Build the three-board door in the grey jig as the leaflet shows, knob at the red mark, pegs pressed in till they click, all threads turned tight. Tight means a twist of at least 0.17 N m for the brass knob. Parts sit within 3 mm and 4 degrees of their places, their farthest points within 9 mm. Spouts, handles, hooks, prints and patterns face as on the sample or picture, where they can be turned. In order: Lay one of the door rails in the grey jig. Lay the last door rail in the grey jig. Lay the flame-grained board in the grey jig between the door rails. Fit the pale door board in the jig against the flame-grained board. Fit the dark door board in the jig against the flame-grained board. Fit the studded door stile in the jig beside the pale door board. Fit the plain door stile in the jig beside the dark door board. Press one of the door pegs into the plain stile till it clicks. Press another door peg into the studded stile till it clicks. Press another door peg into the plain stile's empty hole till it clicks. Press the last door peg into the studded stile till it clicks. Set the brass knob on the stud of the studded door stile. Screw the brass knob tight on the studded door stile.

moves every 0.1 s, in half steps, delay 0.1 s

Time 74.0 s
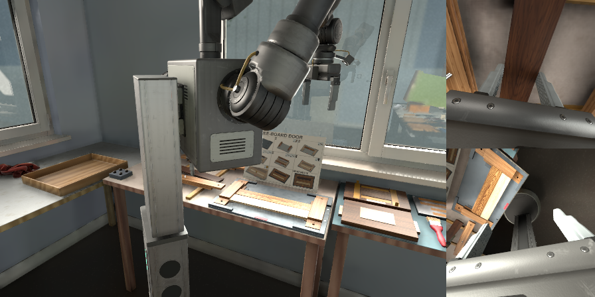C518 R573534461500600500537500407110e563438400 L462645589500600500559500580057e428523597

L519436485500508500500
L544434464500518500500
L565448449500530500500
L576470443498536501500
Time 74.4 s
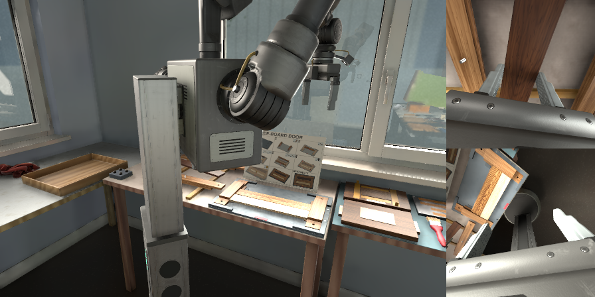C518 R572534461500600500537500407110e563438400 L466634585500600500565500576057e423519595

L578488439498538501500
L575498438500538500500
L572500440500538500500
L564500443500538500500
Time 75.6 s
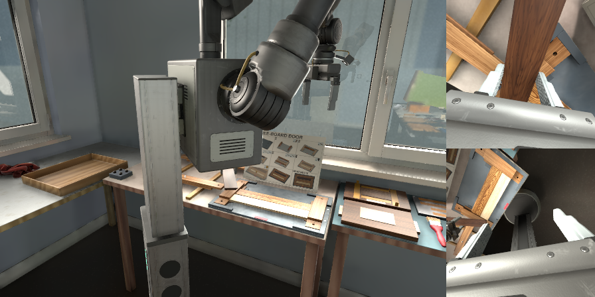C518 R573534461500600500537500407110e563437400 L506630551499600500600501502057e486539603

L541500463500538500500e591494473
L539500464500538500500e585492472
L537500467500538500500
L535500468498536501500
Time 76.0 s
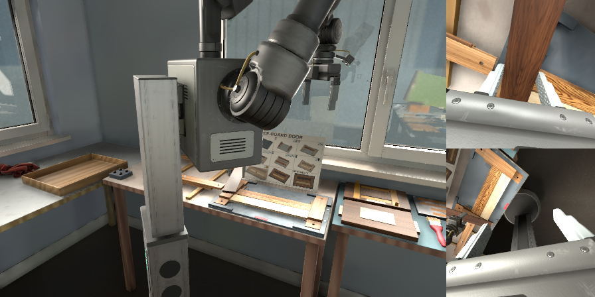C518 R573534461500600500537500407110e563437400 L515630542499600501596501473057e506538598

L534498471498536501500
L533498474500538500500
L532500475500538500500e550492471
L530500476500538500500e553480472
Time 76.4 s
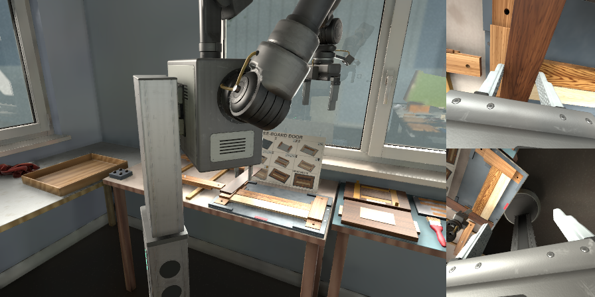C518 R573534461500600500537500407110e563437400 L522630536499600500585501447057e517538592

L531498478500538500500e543484475
L530498480500538500500e532494479
L530500483498538501500e524496482
L529500486498536501500
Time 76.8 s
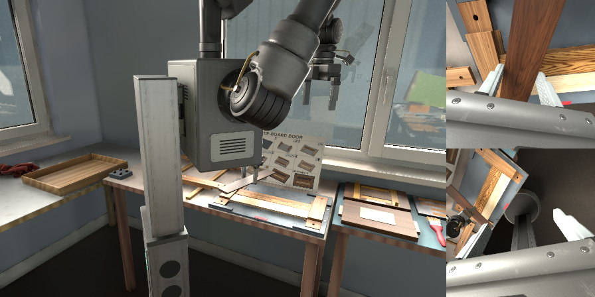C518 R573534461500600500537500407110e563437400 L528630532499600501569501428057e526536586

L530498488500536500500
L531500489500538500500
L532500491500538500500
L531498494499538498500
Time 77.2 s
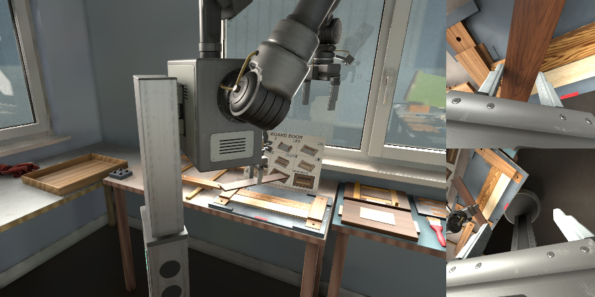C518 R573534461500600500537500407110e563437400 L535630529498600501543501410057e531535583

L530498497500538500500
L530500499500536500500
L532500500498536501500
L535500501498538501500
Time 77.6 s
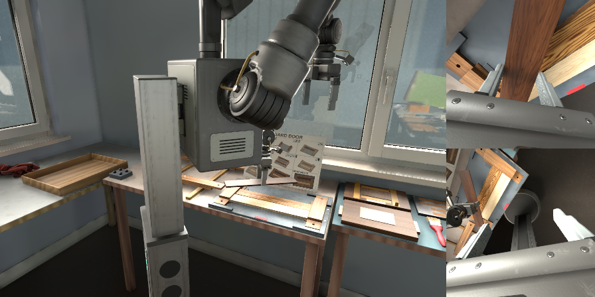C518 R573534461500600500537500407110e563437400 L542630528498600501516501401057e533534580

L536500502500538500500
L535500505500538500500
L536504507500538500500e510488494
L538508510500538500500
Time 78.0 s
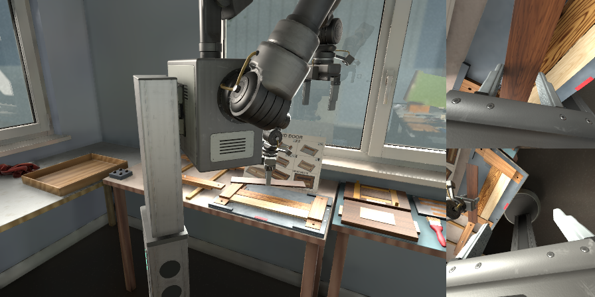C518 R573534461500600500537500407110e563437400 L550630528498600501487501401057e535533579

L539514512500536500500
L536520511499530498500e501516495
L528528509499524498500e500526493
L517536506500514500500
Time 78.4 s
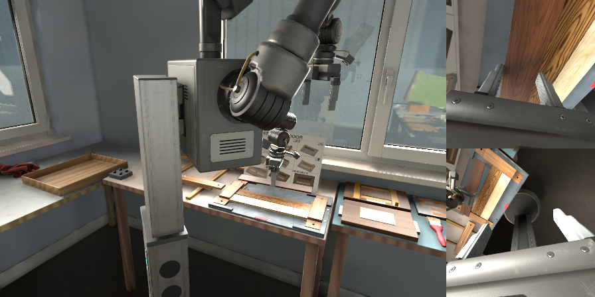C518 R573534461500600500537500407110e563437400 L558633530498600501462500408057e537533577

L508532502500508500500
L503516501
hold
hold
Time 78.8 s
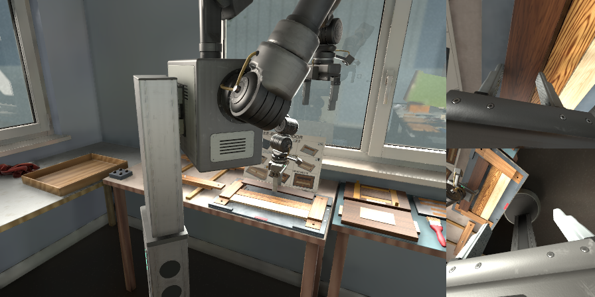C518 R573534461500600500537500407110e563437400 L560639531498600501455500411057e537538576

hold
hold
L502498503
L505500504
L504508502
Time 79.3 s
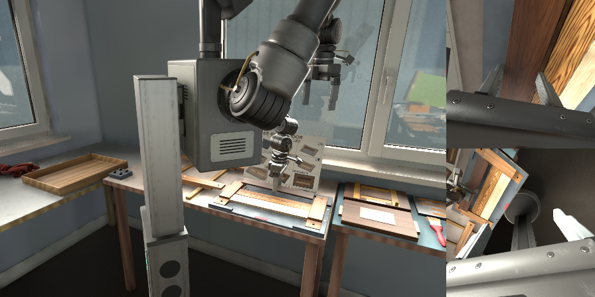C518 R573534461500600500537500407110e563437400 L561639531498600501455500411057e537538576

L502514499
L503512498
L507508496
L503510498501500497500
